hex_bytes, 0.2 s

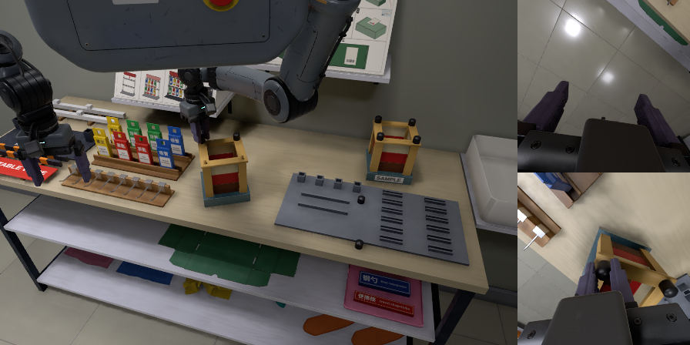R -181 593 952, 0 100 0, 73 0 69, 21. L -446 505 645, 0 100 0, 99 0 12, 94. Base. Camera 1555, -1 61 79, 100 1 0

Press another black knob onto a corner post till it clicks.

7FB809845800800800FF3800800800800800800000800800800
